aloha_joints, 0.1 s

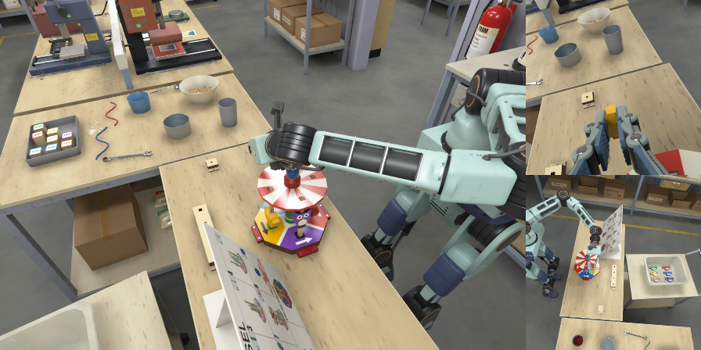R joints -50 81 -86 100 -142 -49 60, 538 -212 211, 0 -80 -60, -100 0 0, 11. Torso joints 429. Base. Camera 753 429 743, -24 -69 -68, -93 36 -3
[-0.881, 1.422, -1.507, 1.747, -2.474, -0.856, 1.048, 0.08, 0.429, 0.000, 0.000, 0.000]

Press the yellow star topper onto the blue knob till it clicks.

[-0.999, 1.410, -1.576, 1.788, -2.507, -0.954, 1.065, 0.00, 0.429, 0.000, 0.000, 0.000]
